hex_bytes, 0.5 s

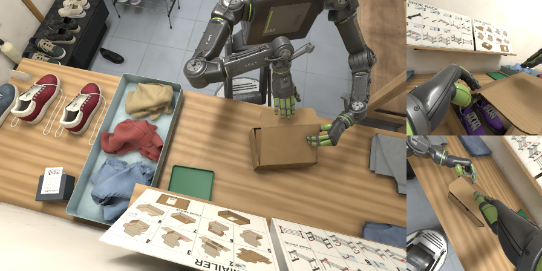R 306 825 485, 4 96 26, 31 24 -92, 29, tips 55 104 74, 26 141 100, 4 154 102, -18 145 97, -40 123 85. L 435 911 319, -83 56 -9, 21 45 87, 6, tips 14 -32 124, 24 -51 124, 7 -56 125, -11 -43 56, -22 -42 51. Base. Camera 1078, -1 94 34, 100 1 0

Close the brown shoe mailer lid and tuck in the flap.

82B77BA6687967D753B2B8008008008008008008008008008008008008008008007FF7F17B77C18328A1FFF8008008007FA80F7F68008008008008008008008008008008017FD
